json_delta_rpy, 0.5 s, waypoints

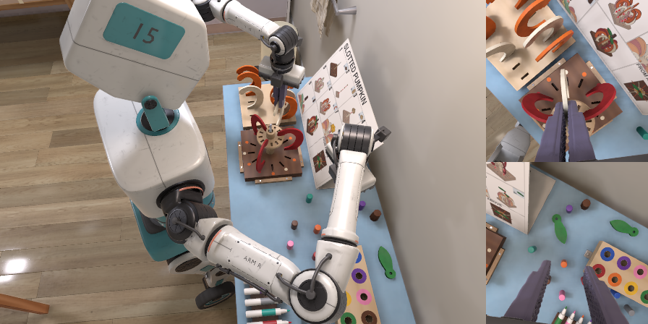R 443 -280 304, 14 0 -99, 0 -100 0, 47. L 451 100 235, -1 0 -100, 64 -77 -1, 5. Base. Camera 83 -537 1138, 16 47 -87, 91 -41 -6

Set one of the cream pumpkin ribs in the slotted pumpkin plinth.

{"right": {"position": {"x": 0.1, "y": 0.2, "z": 0.2}}, "left": {"position": {"x": 0.0, "y": 0.0, "z": -56.0}, "rotation": {"roll": -0.2, "pitch": -0.1, "yaw": -0.2}, "grip": 0.00}, "base": {"forward": -0.7, "left": 0.0, "turn_left": 0.0}}
